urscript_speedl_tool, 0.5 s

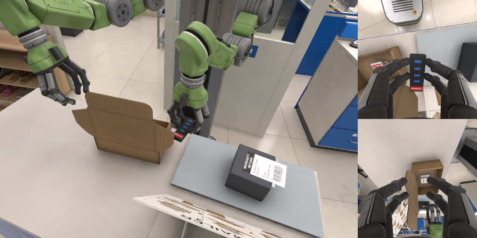R -279 375 485, 38 91 -13, 34 0 94, 40, tips 18 -28 146, 18 28 146, -18 28 147, -18 -28 147. L 53 446 459, 1 100 0, 87 -1 -49, 28, tips 18 23 146, 18 -22 146, -18 -23 146, -18 22 146. Base. Camera 573, 4 68 73, 100 -6 0

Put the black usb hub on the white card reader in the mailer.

speedl(in_tool([0.001, -0.001, 0.000, 0.00, 0.00, 0.00]), a=5) # right
rq_move(174) # right
set_thumb([0.000, 0.000, 0.000]) # right
set_index([0.000, 0.000, 0.000]) # right
set_middle([0.000, 0.000, 0.000]) # right
set_ring([0.000, 0.000, 0.000]) # right
speedl(in_tool([-0.060, -0.228, 0.022, 0.00, 0.00, -0.40]), a=5) # left
rq_move(228) # left
set_thumb([0.000, 0.000, 0.000]) # left
set_index([0.000, 0.000, 0.000]) # left
set_middle([0.000, 0.000, 0.000]) # left
set_ring([0.000, 0.000, 0.000]) # left
set_base([0.000, 0.000, 0.000])
